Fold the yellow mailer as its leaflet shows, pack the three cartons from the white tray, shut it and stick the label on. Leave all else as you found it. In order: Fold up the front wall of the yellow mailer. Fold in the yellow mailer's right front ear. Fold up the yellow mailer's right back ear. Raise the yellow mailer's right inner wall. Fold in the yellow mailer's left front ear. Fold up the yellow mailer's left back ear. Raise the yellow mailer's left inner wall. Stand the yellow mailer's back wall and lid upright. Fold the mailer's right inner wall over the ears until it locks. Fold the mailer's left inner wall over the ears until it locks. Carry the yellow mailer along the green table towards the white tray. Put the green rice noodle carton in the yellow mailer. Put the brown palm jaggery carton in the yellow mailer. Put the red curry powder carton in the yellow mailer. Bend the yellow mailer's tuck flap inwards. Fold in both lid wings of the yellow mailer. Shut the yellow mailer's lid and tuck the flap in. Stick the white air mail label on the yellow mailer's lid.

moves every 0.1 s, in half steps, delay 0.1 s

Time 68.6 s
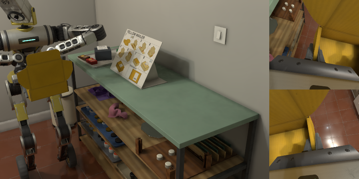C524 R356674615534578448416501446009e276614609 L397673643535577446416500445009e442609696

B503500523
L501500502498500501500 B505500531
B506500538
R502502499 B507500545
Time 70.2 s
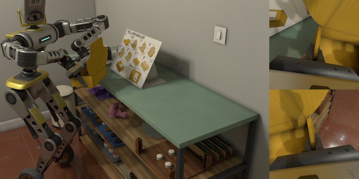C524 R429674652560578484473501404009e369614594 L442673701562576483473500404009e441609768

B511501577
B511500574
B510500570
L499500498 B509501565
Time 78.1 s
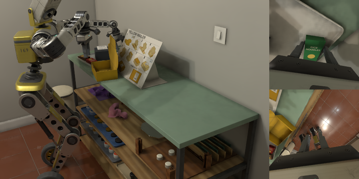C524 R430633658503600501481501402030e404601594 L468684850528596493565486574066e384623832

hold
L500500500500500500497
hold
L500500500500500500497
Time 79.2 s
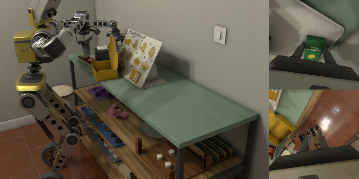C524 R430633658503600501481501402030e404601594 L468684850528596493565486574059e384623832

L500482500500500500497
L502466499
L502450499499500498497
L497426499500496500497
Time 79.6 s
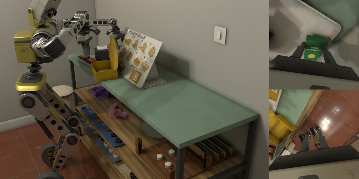C524 R430633658503600501481501402030e404601594 L468679850528596493565486574059e384622833

L493402495498490501497
L487386482495468503497
L475384466491446504497
L457400443491436504497
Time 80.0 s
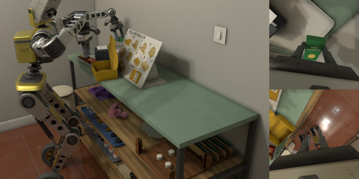C524 R430633658503600501481501402030e404601594 L466657847528596495552489585059e382615834

L441424422491434504497
L432452404490434503497
L429474394490436503497
L429488388492438502497
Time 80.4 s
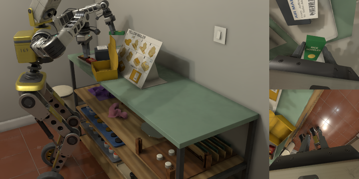C524 R430633658503600501481501402030e404601594 L453642829527596503505496600059e371610838

L431496384493446499497e478490504
L435500383493466499497
L437500382496488502497
L440500380
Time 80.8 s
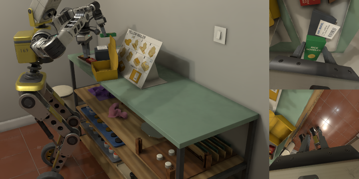C524 R430633658503600501481501402030e404601594 L438641805526596508473500596059e366609839

L445500376498500501497
L450498373
L457496372
L464496369e594452446
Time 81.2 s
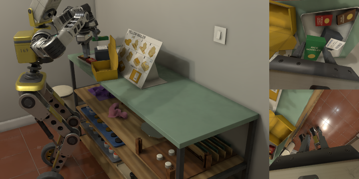C524 R430633658503600500481501402030e404601594 L427640778526596508472500596059e375605836

L472496367e602446427
L482498365e606448407
L494500363e600452390
L511504366
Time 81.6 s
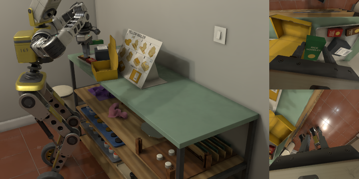C524 R430633658503600500481501402030e404601594 L421639750526596508472499596059e396594820

L528512369498502501497
L549532381498502501497
L565552400498502501497
L569576427498500501497
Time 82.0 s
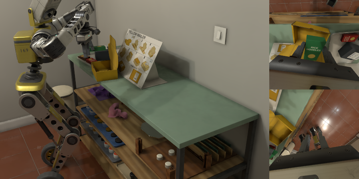C524 R430633658503600500481501402030e404601594 L429644724525596508473499596059e414589794

L563594450498500501497
L543596473498502501497
L523584487
L511550495497502499497
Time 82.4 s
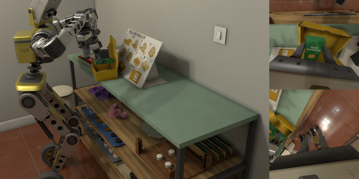C524 R430633658503600501481501402030e404601594 L440663715525597508473499596059e421599783

L503518496
L499502498500500500500
L500500500500500500497
L500504500500500500497
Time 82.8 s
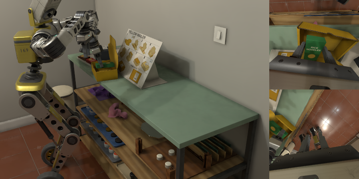C524 R430633658503600501481501402030e404601594 L441667715525597507473500596059e422603782

L497526499
L497550499
L502560499
L502558499
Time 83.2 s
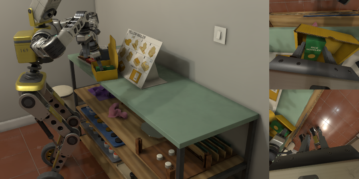C524 R430633658503600501481501402030e404601594 L441674715525597507473500596059e422606781

L503546501
L503534501
L502524499
L500516500500500500510e501504497
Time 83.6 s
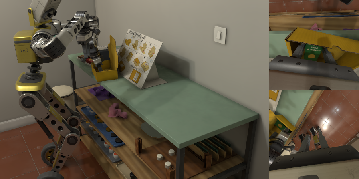C524 R430633658503600501481501402030e404601594 L441684715525597507473500596059e423612781

L500510500e500498500
hold
hold
L500498500
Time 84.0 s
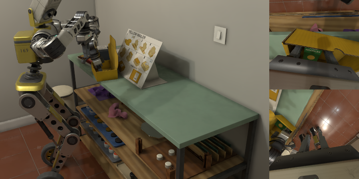C524 R430633658503600501481501402030e404601594 L442686715525597507473500596069e423613780

hold
L500496500
L500478500
L500454500
L495428498
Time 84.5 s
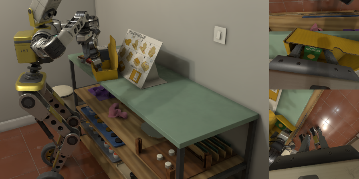C524 R430633658503600501481501402030e404601594 L442683715525597507473500596069e423611780

L487412502500504500500
L482418522498528501500
L479430550498556501500
L473438577497578499500
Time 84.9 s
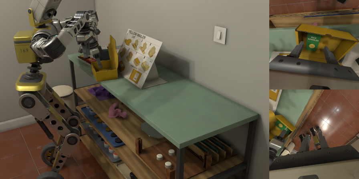C524 R430633658503600501481501402030e404601594 L439666716525597504482501598069e421603785

L468444595496588497497
L469450601497588493500
L471458602497584488500e387516630
L473464606497564490497
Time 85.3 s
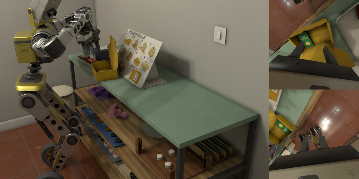C524 R430633658503600501481501402030e404601594 L433654736526596486542502591066e405602814

L472466613499538494500
L470476618501518497500
L467486622
L463502622
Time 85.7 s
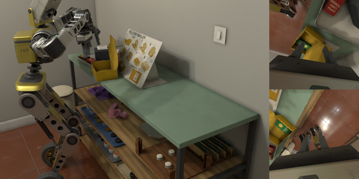C524 R430633658503600501481501402030e404601594 L427646760525594476570500571063e377607835

L458518620501500502500
L452536614
L446550606
L444560596
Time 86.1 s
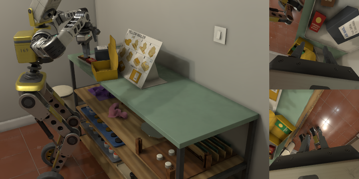C524 R430633658503600501481501402030e404601594 L417650786525594475570500571063e347615841

L445568584e389522471
L451570565e413518471
L461568548e439512474
L475548527
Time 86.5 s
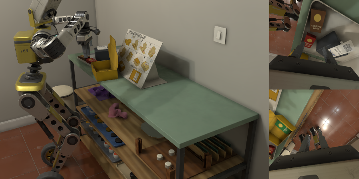C524 R430633658503600501481501402030e404601594 L406664804525594475570500571063e323620836

hold
hold
hold
L499514503518496518503
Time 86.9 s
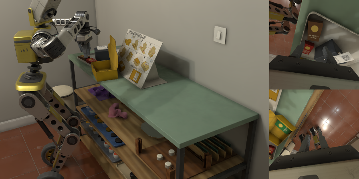C524 R430633658503600501481501402030e404601594 L402670807524594476570500571063e318620834

L497528504533490537500
L497532504541488545500
L497530504538488542500
L498528501524494526500
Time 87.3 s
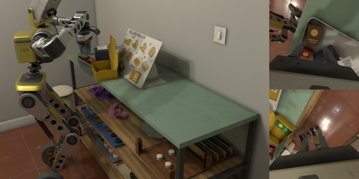C524 R430633658503600501481501402030e404601594 L402675808503600496566501575066e334618839

L502530499509498509500
L500530500
L499530498
L500524500
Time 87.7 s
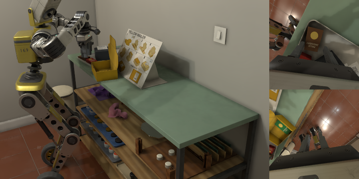C524 R430633658503600501481501402030e404601594 L402681808492599507563500577066e345618841

L500518500500500500497
L500510500500500500497
L502504499499500498497
hold
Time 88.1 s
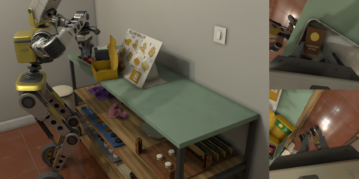C524 R430633658503600501481501402030e404601594 L402685808491599507563500577063e346618841

L500500500500500500497
hold
L500500500500500500497
hold
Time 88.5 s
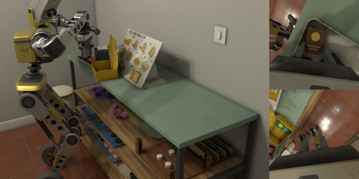C524 R430633658503600501481501402030e404601594 L402686808492599507563500577057e345618841

L500500500500500500497
hold
L500500500500500500497
hold
L500500500500500500497
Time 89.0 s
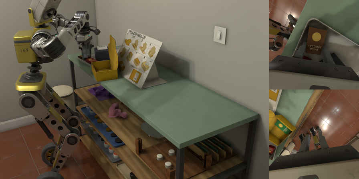C524 R430633658503600501481501402030e404601594 L402686808492599507563500577050e345618841

L500500500500500500497
L500500500500500500497
L500500500500500500497
L500498500500500500497
L500492500500500500497
L500482500500500500497
L500468500500500500497
L501452497500502500497
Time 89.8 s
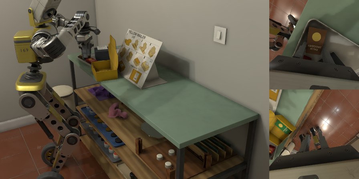C524 R430633658503600501481501402030e404601594 L402684808492599507563500577050e345618841

L506434488500510500497
L513422472497524499497
L528428438496554500497
L542442407496582500497
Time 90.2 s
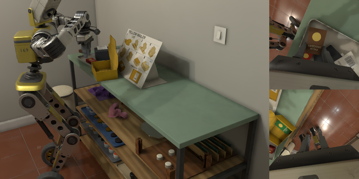C524 R430633658503600501481501402030e404601594 L403670805493600506570500571050e347617841

L550456392495594498497e623474483
L552466386495596498497e631470468
L553474384496598497497e631470455
L556482380496598497497
